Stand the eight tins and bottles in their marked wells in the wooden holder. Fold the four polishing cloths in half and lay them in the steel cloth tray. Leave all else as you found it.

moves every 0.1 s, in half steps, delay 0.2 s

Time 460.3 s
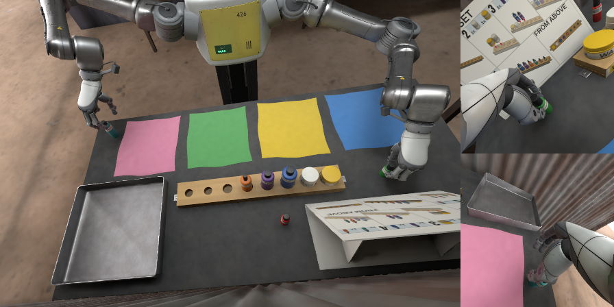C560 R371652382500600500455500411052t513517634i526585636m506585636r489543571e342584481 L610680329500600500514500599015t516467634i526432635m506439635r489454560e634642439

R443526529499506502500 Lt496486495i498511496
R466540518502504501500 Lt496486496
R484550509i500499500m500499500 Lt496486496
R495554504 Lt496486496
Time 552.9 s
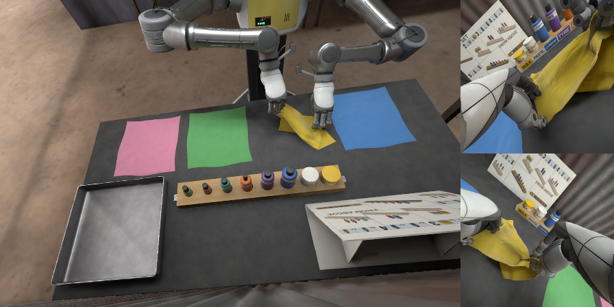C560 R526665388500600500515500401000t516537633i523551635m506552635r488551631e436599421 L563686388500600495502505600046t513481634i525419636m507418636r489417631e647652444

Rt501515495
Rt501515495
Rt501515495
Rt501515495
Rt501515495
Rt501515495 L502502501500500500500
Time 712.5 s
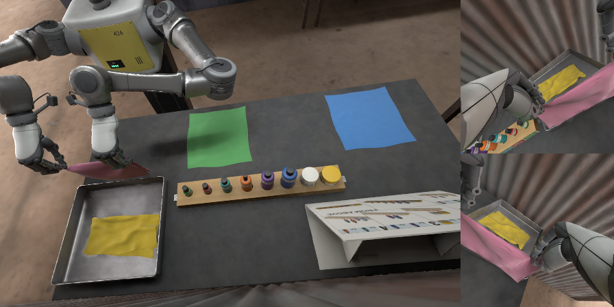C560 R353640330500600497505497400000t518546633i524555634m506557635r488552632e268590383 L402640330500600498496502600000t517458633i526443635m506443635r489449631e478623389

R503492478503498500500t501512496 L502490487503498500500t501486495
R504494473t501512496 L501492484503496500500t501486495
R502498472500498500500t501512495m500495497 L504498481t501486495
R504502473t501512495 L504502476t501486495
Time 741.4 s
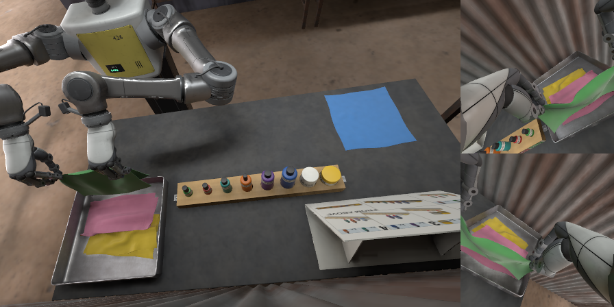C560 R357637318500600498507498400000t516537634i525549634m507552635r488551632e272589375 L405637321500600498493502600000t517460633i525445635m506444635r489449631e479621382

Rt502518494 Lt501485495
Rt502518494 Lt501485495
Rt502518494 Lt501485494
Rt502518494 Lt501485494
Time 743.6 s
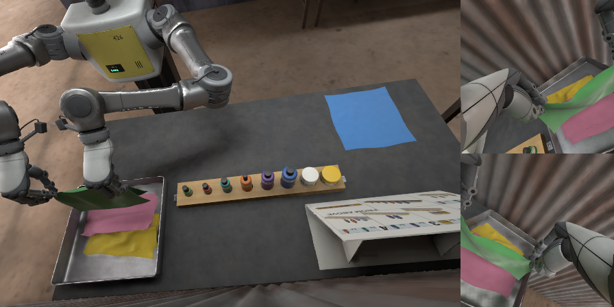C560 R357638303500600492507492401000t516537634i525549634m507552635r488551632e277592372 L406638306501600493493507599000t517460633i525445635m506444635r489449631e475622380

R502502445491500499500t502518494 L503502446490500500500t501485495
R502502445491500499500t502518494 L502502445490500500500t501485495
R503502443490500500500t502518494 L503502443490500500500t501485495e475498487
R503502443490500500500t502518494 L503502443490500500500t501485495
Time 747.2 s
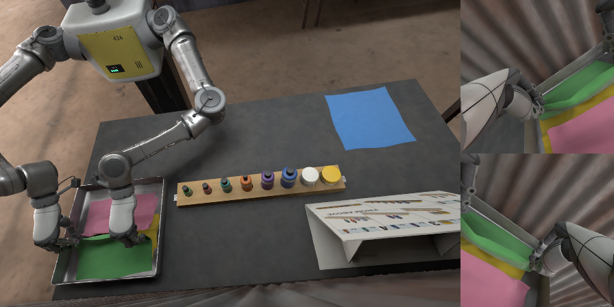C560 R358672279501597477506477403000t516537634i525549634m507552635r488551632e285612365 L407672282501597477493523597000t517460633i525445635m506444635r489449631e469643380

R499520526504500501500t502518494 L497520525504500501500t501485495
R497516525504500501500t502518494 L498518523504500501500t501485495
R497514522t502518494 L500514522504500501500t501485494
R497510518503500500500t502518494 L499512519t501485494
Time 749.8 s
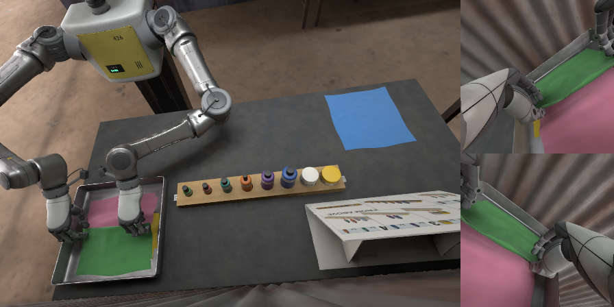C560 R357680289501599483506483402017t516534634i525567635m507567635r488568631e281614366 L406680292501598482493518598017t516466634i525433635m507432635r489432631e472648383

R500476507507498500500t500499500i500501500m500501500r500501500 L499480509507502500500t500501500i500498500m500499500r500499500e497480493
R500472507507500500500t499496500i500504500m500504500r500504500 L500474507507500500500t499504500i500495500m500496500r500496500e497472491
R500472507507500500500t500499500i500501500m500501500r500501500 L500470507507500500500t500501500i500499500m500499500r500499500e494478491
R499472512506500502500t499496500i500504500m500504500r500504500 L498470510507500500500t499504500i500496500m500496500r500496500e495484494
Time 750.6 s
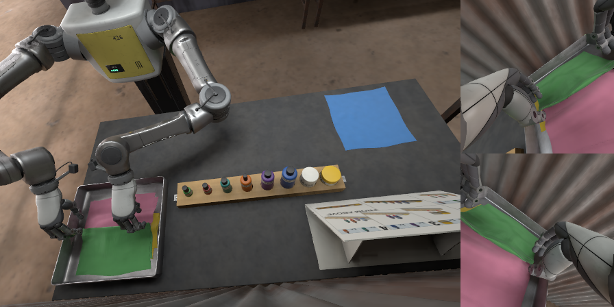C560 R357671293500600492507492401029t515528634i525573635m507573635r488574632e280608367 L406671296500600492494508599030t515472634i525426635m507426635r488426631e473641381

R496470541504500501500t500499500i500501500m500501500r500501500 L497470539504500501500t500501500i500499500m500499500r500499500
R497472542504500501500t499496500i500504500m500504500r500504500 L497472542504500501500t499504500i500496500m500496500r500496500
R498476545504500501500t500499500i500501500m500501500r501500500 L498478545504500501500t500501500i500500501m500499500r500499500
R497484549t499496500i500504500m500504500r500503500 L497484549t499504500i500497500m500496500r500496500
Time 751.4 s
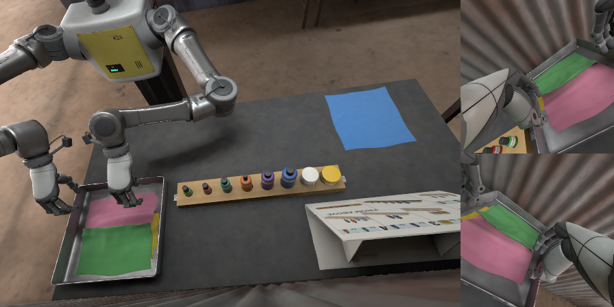C560 R356661311500600497507497400041t514523634i525579635m507580635r489580632e273601371 L405661314500600497493503600042t514478634i525420635m507420635r488419631e478637384

R497496554t499494500i500506500m500506500r500506500 L496494551t499506500i500494500m500494500r500494500
R497496539t498491500i500509500m500509500r500509500 L497496539t499509500i500491500m500491500r500491500
R499498526t499491500i500508500m500509500r500509500 L496498527t499508500i500492500m500491500r500491500
R498500513 L498500513m500495500r500495500
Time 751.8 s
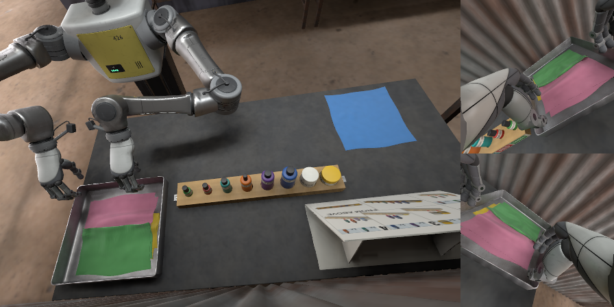C560 R355660323500600497507497400049t513519634i525584635m506584635r489584632e269599374 L404660326500600497493503600049t513482634i525416635m506416635r489416632e482637386

L499500504500500500500
R500498503 L500498503
R500498503
hold
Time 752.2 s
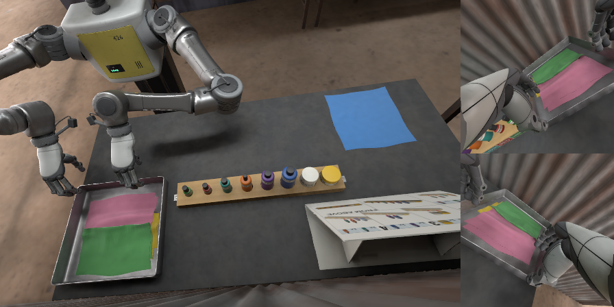C560 R354660326500600498507498400066t512510634i525591635m506592635r489593632e268598374 L404660329500600497493503600065t512490634i525408635m506408635r489408632e482638386

B500502500
B499506500
B497511500
B496516500
B496521500
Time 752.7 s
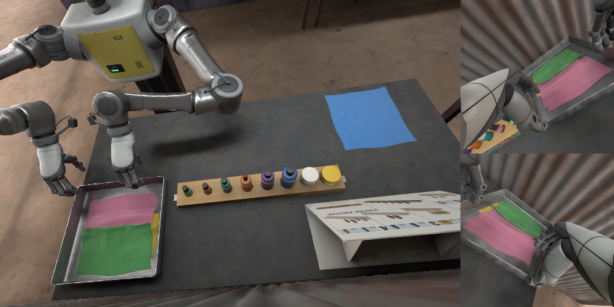C560 R355660326501600498507498400066t512510634i525591635m506592635r489593632e269598374 L404660329500600497493503600065t512490634i525408635m506408635r489408632e483638386

B495526500
B493531500
B492535500
B492539500
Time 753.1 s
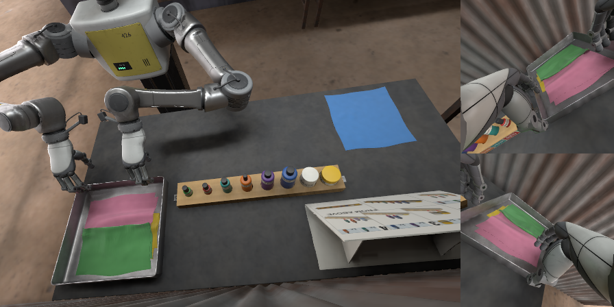C560 R364660329500600498507498400066t512510634i525591635m506592635r489593632e278598377 L413660332500600497493503600065t512490634i525408635m506408635r489408632e492638389

B491543500
B490547500
B489551500
B489555500
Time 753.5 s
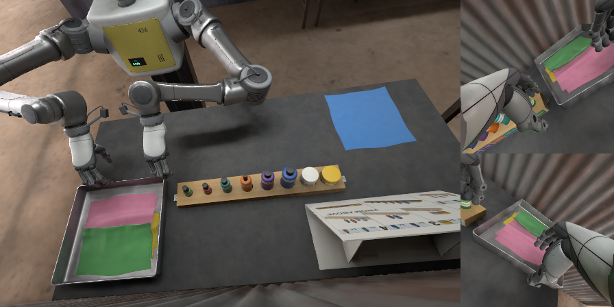C560 R380660334500600498507498400066t512510634i525591635m506592635r489593632e294598382 L430660337500600497493503600065t512490634i525408635m506408635r489408632e508638394

B488558500
B487560500
B486563500
B486566501
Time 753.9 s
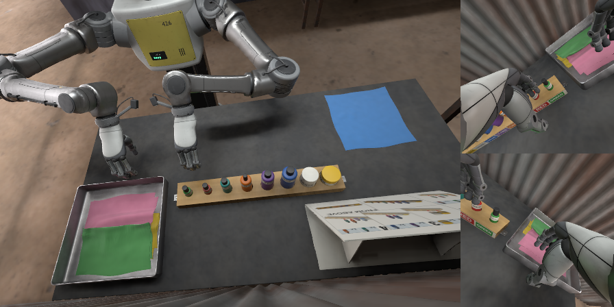C560 R404660340500600498507498400066t512510634i525591635m506592635r489593632e317598388 L453660343500600497493503600065t512490634i525408635m506408635r489408632e531638400

B486568501
B486569500
B485571500
B484572500
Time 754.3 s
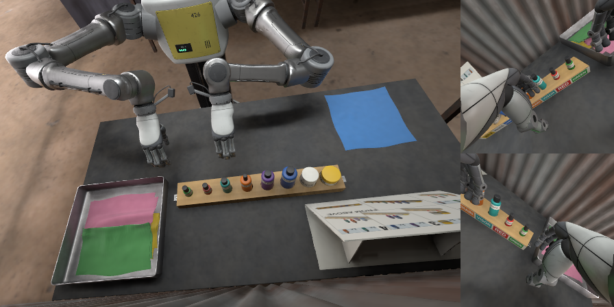C560 R432660348500600498507498400066t512510634i525591635m506592635r489593632e346598396 L481660351500600497493503600065t512490634i525408635m506408635r489408632e559638408

B485572500
B485573500
B484574500
B484574500
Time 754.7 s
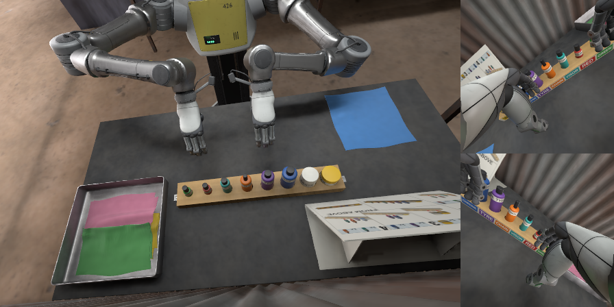C560 R462660357500600498507498400066t512510634i525591635m506592635r489593632e376598405 L512660360500600497493503600065t512490634i525408635m506408635r489408632e590638417

B485573500
B485571500
B485570500
B485569500
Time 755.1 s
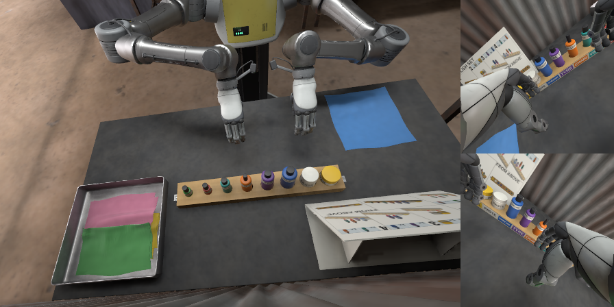C560 R490660365500600498507498400066t512510634i525591635m506592635r489593632e408598414 L539660368500600497493503600065t512490634i525408635m506408635r489408632e621638426

B486567500
B486565501
B487563501
B487560500
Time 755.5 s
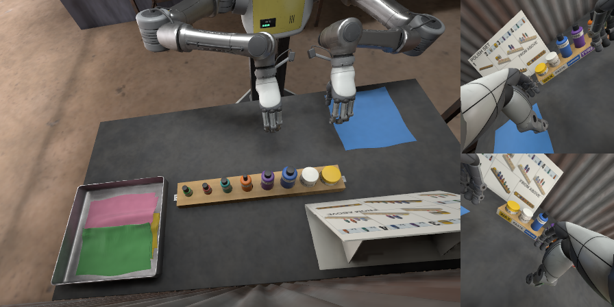C560 R523660374500600498507498400066t512510634i525591635m506592635r489593632e437598422 L573660378500600497493503600065t512490634i525408635m506408635r489408632e651638434

B488557500
B489553500
B490550500
B490546500
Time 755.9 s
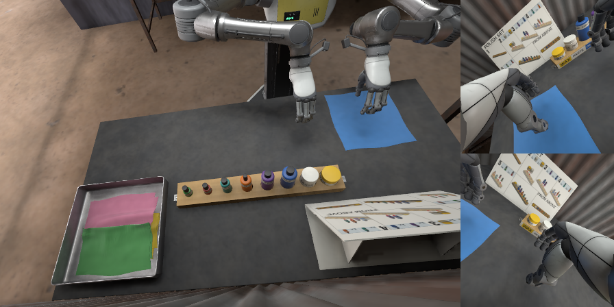C560 R550660382500600498507498400066t512510634i525591635m506592635r489593632e463598430 L599660385500600497493503600065t512490634i525408635m506408635r489408632e677638442

B491542500
B492538500
B493534500
B494529500
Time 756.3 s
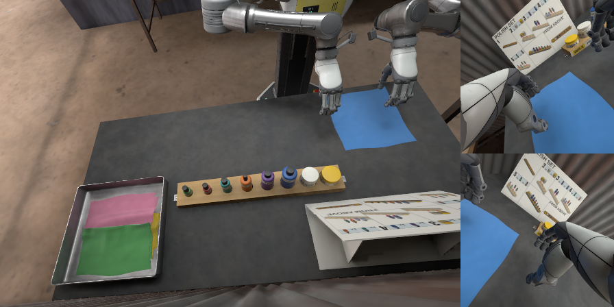C560 R570660388500600498507498400066t512510634i525591635m506592635r489593632e483598435 L619660391500600497493503600065t512490634i525408635m506408635r489408632e697638448

B495524500
B496520500
B497515500
B498510500
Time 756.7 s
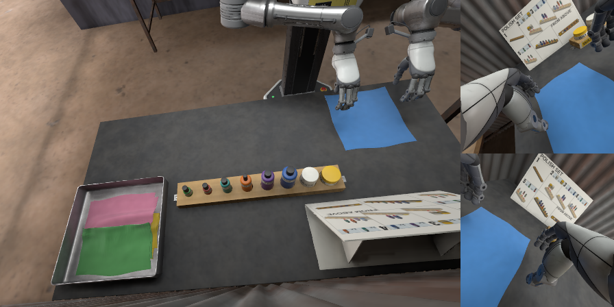C560 R583660391500600498507498400066t512510634i525591635m506592635r489593632e496598439 L632660395500600497493503600065t512490634i525408635m506408635r489408632e710638451

hold
L496498502
hold
hold
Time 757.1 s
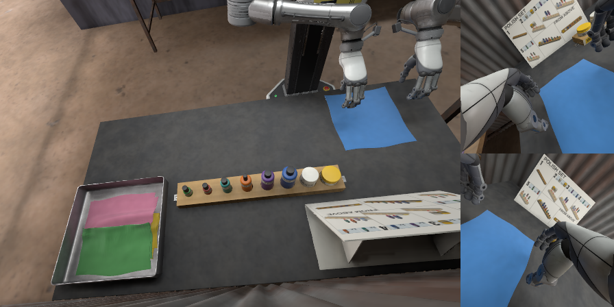C560 R587660392500600498507498400066t512510634i525591635m506592635r489593632e501598440 L637660396500600497493503600065t512490634i525408635m506408635r489408632e714638453

hold
hold
R500504500 L500504500
R501514496 L501514496
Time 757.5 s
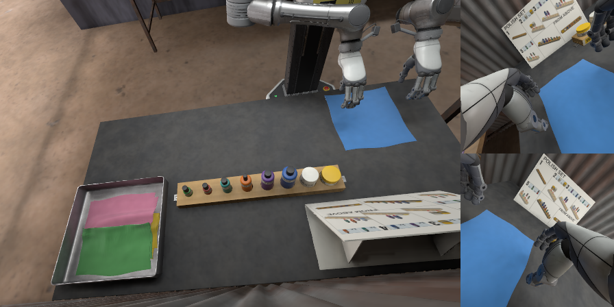C560 R587660392500600498507498400066t512510634i525591635m506592635r489593632e500598440 L636660396500600497493503600065t512490634i525408635m506408635r489408632e714638453

R501526491 L503526492
R502536487 L504536488
R503542485 L505542486
R504544483 L506544485
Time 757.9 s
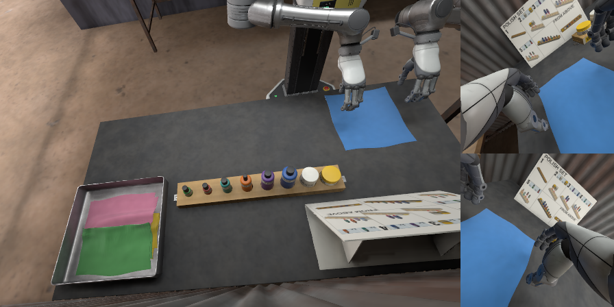C560 R587663391500600498507498400066t512510634i525591635m506592635r489593632e501600440 L636663395500600497493503600065t512490634i525408635m506408635r489408632e714640453

R503544482 L506546485
R501544484 L505544486
R502542487 L504542488500500500500
R502538490 L502538490
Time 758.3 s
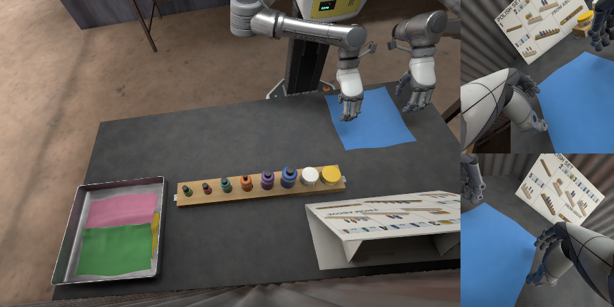C560 R588673387500600498507498400066t512510634i525591635m506592635r489593632e503606438 L637673391500600498493502600065t512490634i525408635m506408635r489408632e714645455

R502534494 L502536494
R501528498 L501530498
R499524502 L502522501e500506503
R499518502 L500518503e500506503
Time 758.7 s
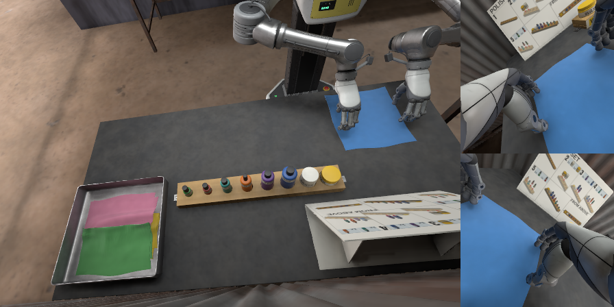C560 R588682384500600498507498400066t512510634i525591635m506592635r489593632e504611436 L638682388500600498493502600065t512490634i525408635m506408635r489408632e714650456

R500512503 L500512503
R500508503 L499510502
R499506502
L499502502
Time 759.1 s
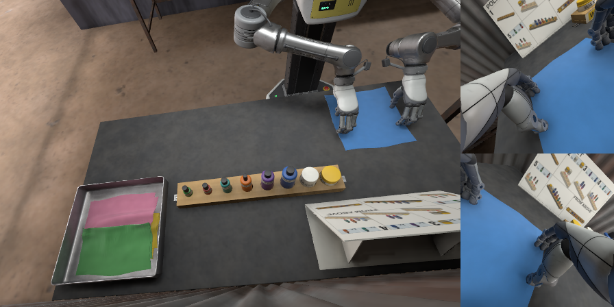C560 R588686384500600498507498400066t512510634i525591635m506592635r489593632e505614436 L638686388500600498493502600065t512490634i525408635m506408635r489408632e714652457

R499502502 Lt500501500
Lt500501499
Rt500500499
hold
Rt500502500i500498500m500498500r500498500 Lt500498500i500502500m500502500r500502500
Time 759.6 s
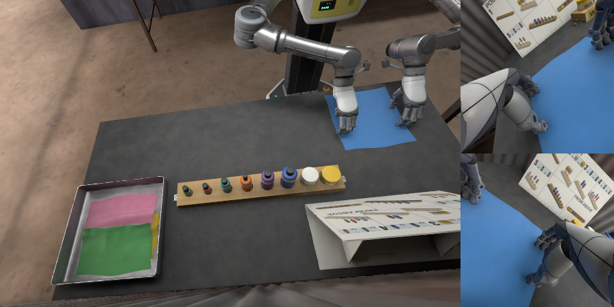C560 R588687384500600498507498400066t512510634i525591635m506592635r489593632e505614436 L638688388500600498493502600066t512490634i525408635m506408635r489408632e714652457

Rt501505500i500494500m500495500r500495500 Lt501494501i500505500m500505500r500505500
Rt501509501i500491500m500491500r500492500 Lt501491501i500508500m500509500r500508500
Rt502512500i500490500m500489500r500490500 Lt502488501i500510500m500511500r500510500
Rt502512500i500489500m500488500r500489500 Li500511500m500511500r500511500
R500502500t500499500i500495500m500489500r500489500 Lt500500499i500504500m500503500r500506500
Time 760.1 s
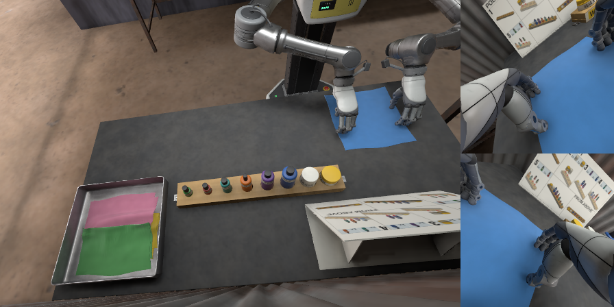C560 R588687384500600498507498400060t512511634i525586635m506588635r489588632e505614436 L638687388500600498493502600060t512489634i525413635m506413635r489412632e714652457

Ri500495500m500495500r500495500 Lt501492499i500503500m500501500r500505500
Rt500503500i500499500m500500499r500495500 Lt501484498i500506499m500502499r500504500
Rt501511499i499495499m500499499r500496500 Lt502478497i499509498m500504499
Rt501518498i499492498m500497499 Lt502480497i499508498m500505499r500503500
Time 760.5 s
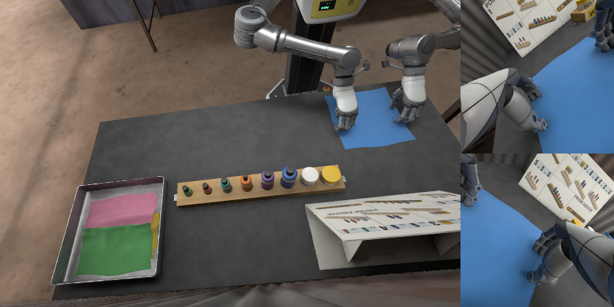C560 R588687384500600498507498400045t513515634i525577635m506575636r489575632e505614436 L638688388500600498493502600050t512487634i525422635m506421635r489422632e714652457

Rt502520497i499491498m500495499r500497500 Lt501485497i500507498m500506499r500505500
Rt501518497i499492499m500495499r500497500 Lt500492498i500506499m500506499r500505500
Rt499498501i501505502m500501501r500502500 Lt499494499m500506499r500505500
Rt499501501i500502501m500500501r500499500 Lt499496500i500504500m500505500r500504500
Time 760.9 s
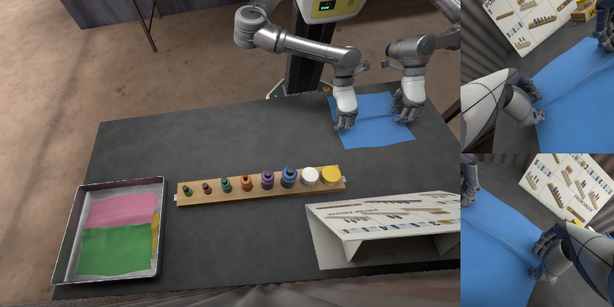C560 R588688384500600498507498400028t515527633i524568634m506573634r489571632e505614436 L638688388500600498493502600021t516466631i524431633m506426634r489427632e714652457

Rt500506499i500498499m500497500r500496500 Lt499500501i500502501r500504500
Rt500504499i500496499 L500498503t498503502i500500501r500504500
Rt500503500m500497500r500495500 Li500500501m500503501r500504500
Rt499499501i500500501 Lt499502501r500504500
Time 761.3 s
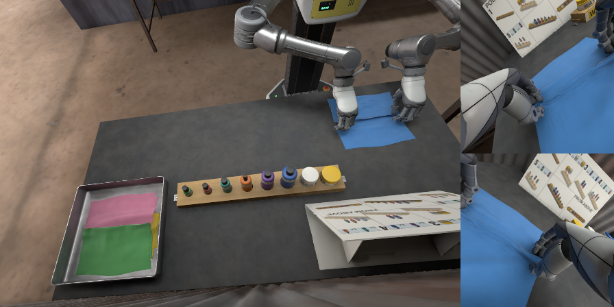C560 R588688384500600498507498400020t516533633i524568634m506571635r489570632e505614436 L638688388500600498493502600011t517461631i524436633m506432634r489433632e714652457

Rt499498501 Lt499502501
Rt499497501i500500501r500498500 Lt499502501m500503500r500503500
Rm500498500 Lt499502501
Rt499496501 Lt499502501i501500501
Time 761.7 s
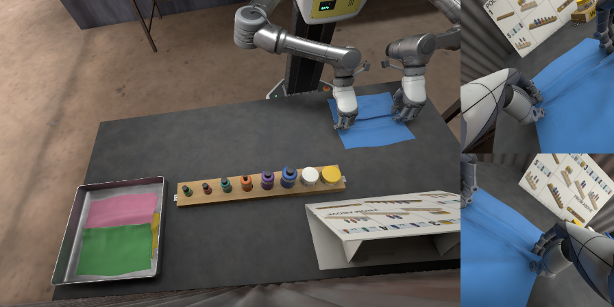C560 R588688384500600498507498400016t516536633i524566634m506569635r489565632e505614436 L638687388500600497493503600013t516464633i524436634m506433635r489438632e714652457

Rr500499500 L500504503r500501500
Rt499500500i500499500m500498500r500499500 Lt500499499i500502500m500503499r500501500
Rt500506499i500496499m500496499 Lt500493498i499505499m500505499r500502500
Rt501512497i499492498m500495499r500499500 Lt501487496i499508497m500507498
Rt501513496i499492497m500494498 Lt501487496i499508497
Rt500510497i499494498m500495499r500498500 Lt500490497m500504499
